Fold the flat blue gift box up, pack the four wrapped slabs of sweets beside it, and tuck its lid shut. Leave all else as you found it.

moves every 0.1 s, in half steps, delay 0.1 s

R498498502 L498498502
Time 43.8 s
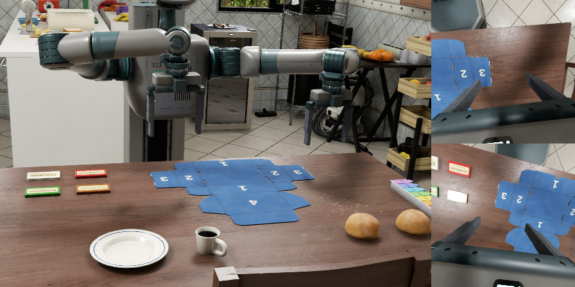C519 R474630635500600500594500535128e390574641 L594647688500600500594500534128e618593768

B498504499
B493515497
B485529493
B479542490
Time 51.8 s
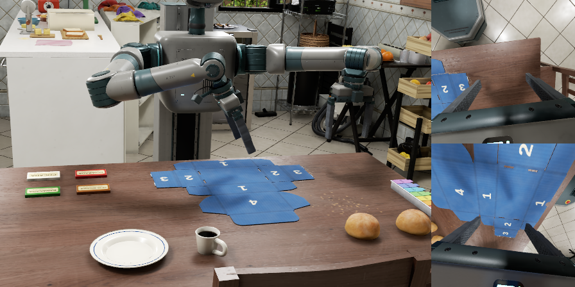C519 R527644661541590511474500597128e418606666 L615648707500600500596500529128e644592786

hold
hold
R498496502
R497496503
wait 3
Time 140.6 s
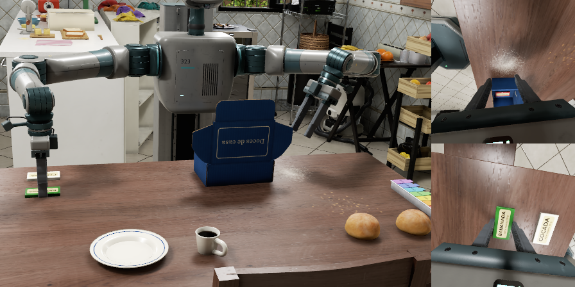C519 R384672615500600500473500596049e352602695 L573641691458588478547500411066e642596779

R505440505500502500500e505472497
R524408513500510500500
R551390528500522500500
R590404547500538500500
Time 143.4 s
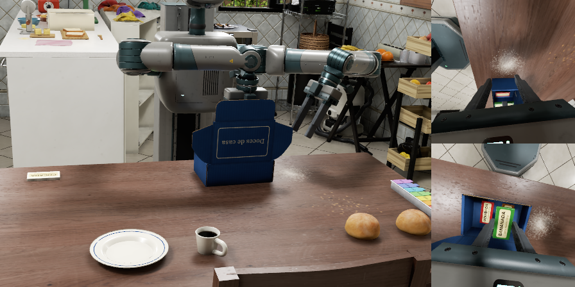C519 R527646672499600500595501532049e442580670 L574642691458588478547500411066e642596779

hold
hold
hold
hold
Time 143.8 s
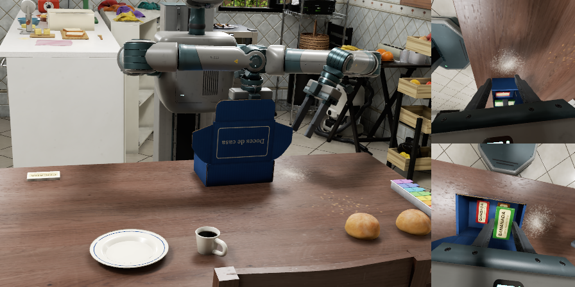C519 R529646672500600500595500530049e444580670 L573641691458588478546500411066e642596779

hold
R496498501
R494498501
hold
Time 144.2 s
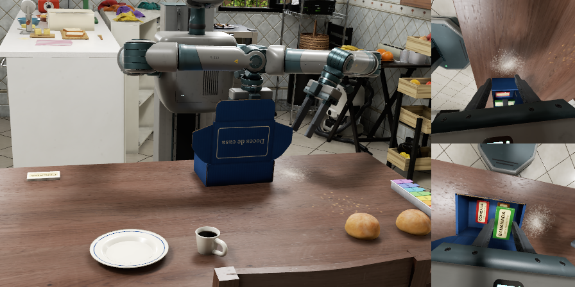C519 R529646672500600500595500531049e444580670 L573641691458588478547500411066e643596779

hold
hold
hold
R498522502
R498548502
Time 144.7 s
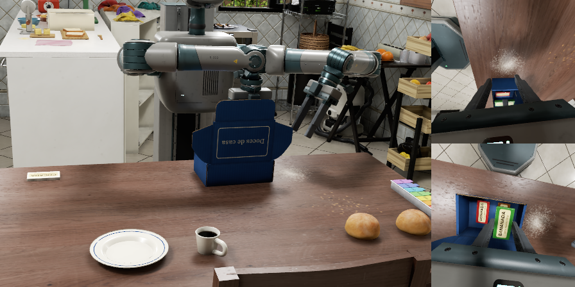C519 R529647672500600500595500531049e444581670 L573641691458588478547500411066e642596779

R498578502e506542493
R498592502
R498588502
R497574503
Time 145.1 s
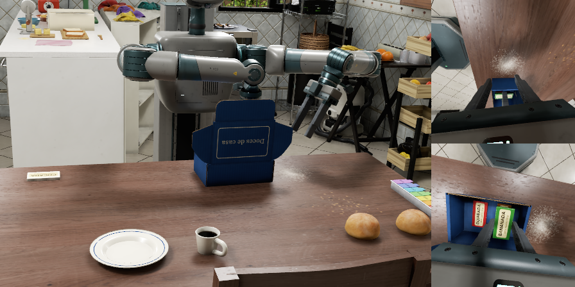C519 R529658672500600500595500531049e444586669 L573641691458588478547500411066e642596779

R498556502
R498540502
R498524502
hold
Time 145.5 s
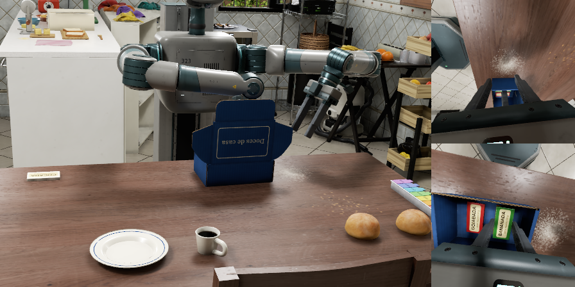C519 R529668672500600500595500530049e444592668 L573641691458588478547500411066e642596779

hold
hold
hold
R498498502500498500522
hold
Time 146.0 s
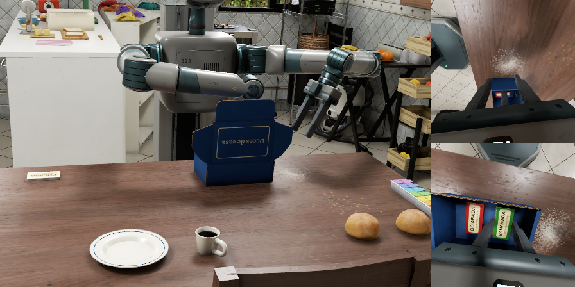C519 R529669673500600500595500530049e444593668 L573641691458588478547500411066e643596779

hold
R498498502500500500500
R498476502
R498436500
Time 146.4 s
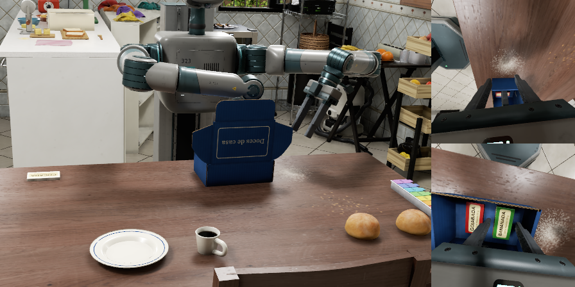C519 R529669673500600500595500531071e444593668 L573641691458588478547500411066e643596779

R490394498e492438507
R475364494500498500500e480424508
R438374486500494500500e442430504
R393412474500488500500e398460496
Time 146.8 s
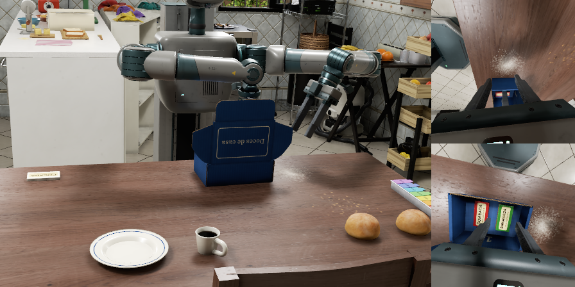C519 R527653672500600500595500532071e443585669 L573641691458588478546500411066e642595779

R354454464500482500500e360484494
R331482459500480500500e343504496
R323492457502478500500e335510504
R323494457502478500500e335514515
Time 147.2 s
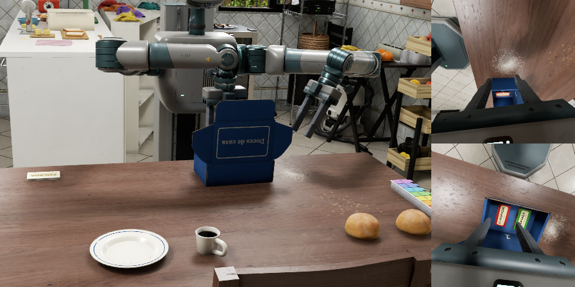C519 R506645666500600500592500540071e424580669 L573641691458588478546500411066e642596779

R323496459502478502500
R321498458500476502500
R320502460500470502500
R319508464500460502500e345528552
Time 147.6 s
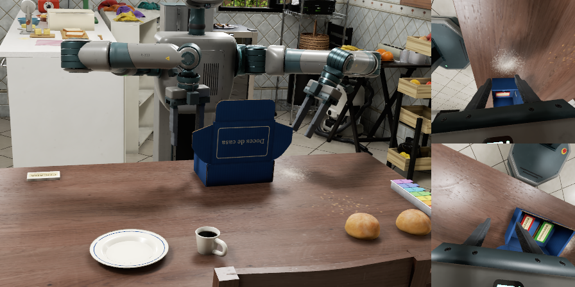C519 R478645659500600500586500551071e397582672 L573641691458588478547500411066e643596779

R321514469500450502500e356530558
R322520473500442500500e360530567
R321524477500436500500
R321524477500432500500
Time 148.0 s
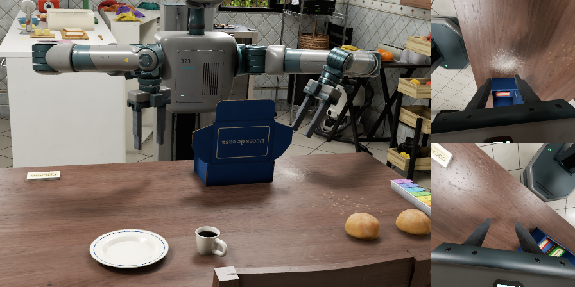C519 R450647654501600500569500572071e373587681 L573641691458588478547500411066e643596779

R321526477500430502500
R320526479500430502500
R321526477500428502500
R320526479500428502500
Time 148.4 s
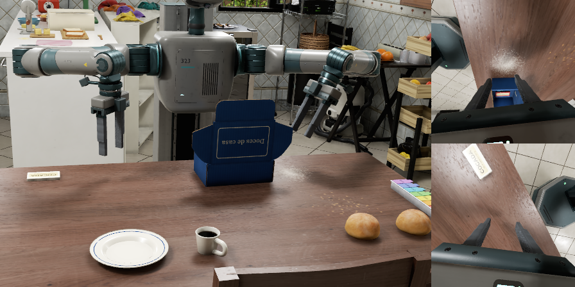C519 R422651650501600500538499592071e353593695 L573641691458588478547500411066e643596779

R320526479500428502500e424520586
R321526477498430502500e433518581
R331524479498432502500e445516572
R346522482498438502500e455514564
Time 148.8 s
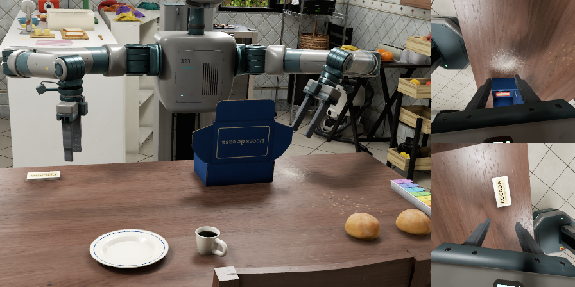C519 R394656647501600501500499600071e339597709 L573641691458588478547500411066e643596779

R380516486500452502500
R426510492500470502500
hold
hold
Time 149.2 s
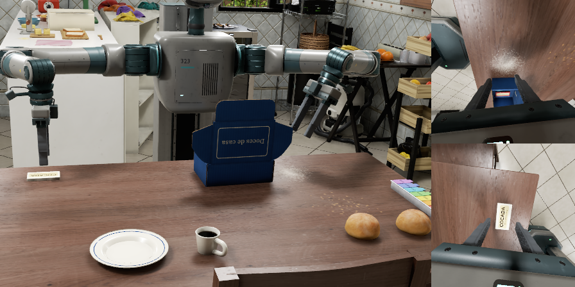C519 R376659644500600501476500597071e333599717 L573641691458588478547500411066e642596779

hold
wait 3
R502496502
R503496503
hold
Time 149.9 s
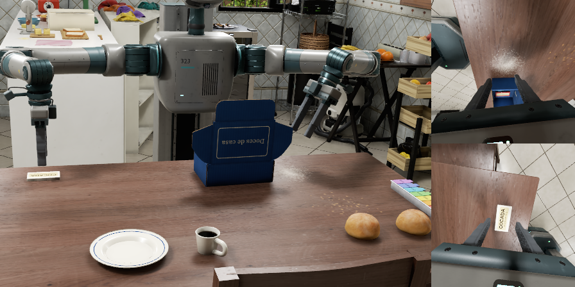C519 R375659644500600500475500597071e333599718 L573641691458588478546500411066e642596779

hold
R504498501
hold
hold
hold
